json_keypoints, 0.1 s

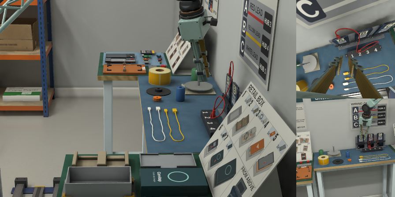R 798 615 178, 25 9 -96, -38 -91 -18, 26. Camera 447 -1164 738, 7 93 -35, 100 -7 2
{"arm": {"points": [767.9, 604.5, 294.2, 806.6, 636.3, 182.7, 789.0, 594.4, 174.2]}}

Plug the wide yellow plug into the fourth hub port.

{"arm": {"points": [766.7, 594.2, 286.7, 793.5, 634.1, 174.3, 771.6, 594.5, 164.6]}}
